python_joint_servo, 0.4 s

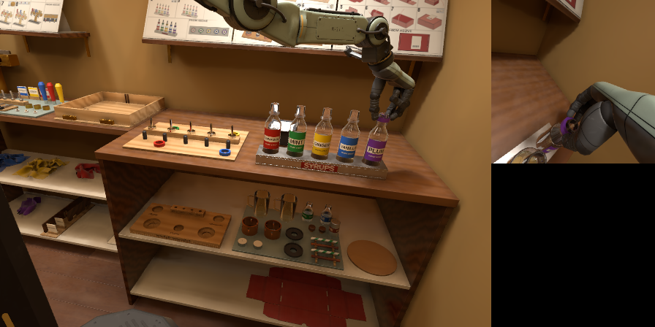R joints 25 59 31 -6 -51 10, 840 -356 207, 3 -1 -100, 84 -55 3, 34, tips 19 27 149, 31 79 150, 8 81 150, -14 52 68. Torso joints 787. Base. Camera -76 -617 439, 66 60 -45, 69 -72 4
arm.servo_j([0.441, 1.026, 0.535, -0.104, -0.894, 0.174])
arm.gripper.move(0.034)
arm.move_thumb(0.019, 0.027, 0.149)
arm.move_index(0.031, 0.079, 0.150)
arm.move_middle(0.008, 0.081, 0.150)
arm.move_ring(-0.014, 0.052, 0.068)
torso.move(0.787)
base.move(0.000, 0.000, 0.000)

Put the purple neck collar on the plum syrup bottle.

arm.servo_j([0.440, 1.031, 0.502, -0.107, -0.865, 0.179])
arm.gripper.move(0.019)
arm.move_thumb(0.019, 0.038, 0.147)
arm.move_index(0.030, 0.075, 0.150)
arm.move_middle(0.008, 0.074, 0.148)
arm.move_ring(-0.014, 0.051, 0.068)
